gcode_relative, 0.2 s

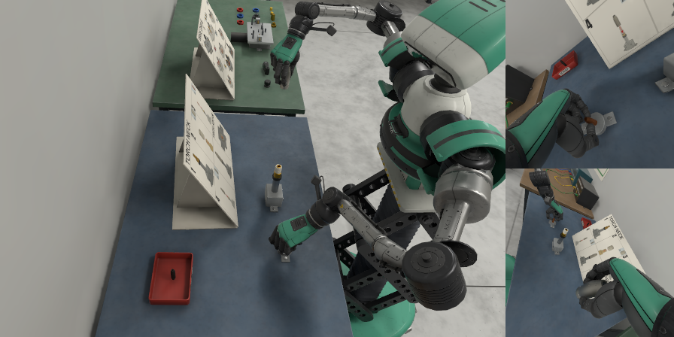R 375 -294 264, 1 1 -100, 58 81 1, 21, tips 16 28 124, 24 64 125, 6 64 124, -10 43 56, -22 42 51. L 379 188 23, 0 -1 -100, -98 -19 0, 4, tips 17 -32 107, 18 -60 108, 6 -44 74, -10 -41 66, -21 -39 59. Base. Camera 570 862 973, -8 -72 -69, -100 3 8

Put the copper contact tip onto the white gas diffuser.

T1 G91 G1 X0.0 Y0.0 Z0.0 A0.0 B0.0 C0.0 S5.8
T2 G91 G1 X0.0 Y0.0 Z0.0 A0.0 B0.0 C0.0 S0.0
T2 M100 (thumb) 0.0 -2.7 0.1
T2 M100 (index) 0.3 2.9 0.2
